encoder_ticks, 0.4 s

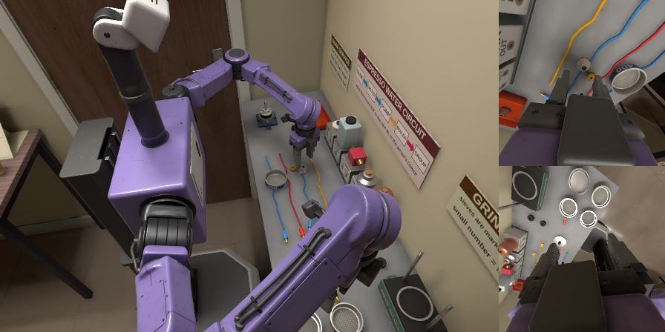R joints 159 75 49 109 -10 -144 138, 399 -382 322, 0 0 -100, -77 -64 0, 94. L joints 90 50 84 110 -61 -102 28, 469 173 70, 0 0 -100, -90 -44 0, 46. Torso joints 723. Base. Camera 259 -596 888, 1 68 -73, 99 -11 -9
3861,2902,2608,3283,1937,413,3624,94,3067,2613,3004,3300,1356,893,2365,46,723,0,0,2048

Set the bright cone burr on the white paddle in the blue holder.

3861,2902,2607,3283,1937,413,3623,94,3052,2598,3000,3292,1336,906,2347,46,723,0,0,2048
